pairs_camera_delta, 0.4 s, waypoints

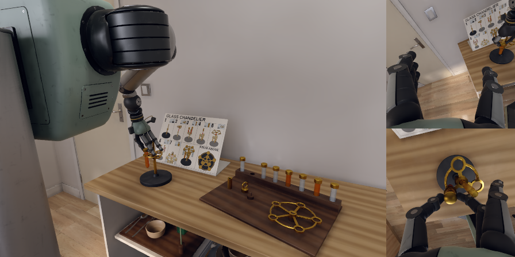R -229 95 1106, 17 91 37, 78 10 -62, 22, tips 0 -21 145, 23 85 143, 0 19 146, -23 85 143. L -609 -123 1004, 50 15 85, 67 56 -49, 126, tips 0 76 145, 23 -74 147, 0 -74 147, -23 -74 147. Base. Camera 1345, -3 -96 -26

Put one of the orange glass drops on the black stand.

R: position x=+0 y=+11 z=+3 rotation rx=+0.1 ry=+0.0 rz=+0.0 grip=-15 thumb thumb_x=+0 thumb_y=+10 thumb_z=-3 index index_x=+0 index_y=+5 index_z=-3 middle middle_x=+0 middle_y=-14 middle_z=-5 ring ring_x=+0 ring_y=+5 ring_z=-3 | L: position x=+0 y=+0 z=+0 rotation rx=+0.1 ry=+0.0 rz=+0.0 | base forward=+0 left=+0 turn_left=+0.0
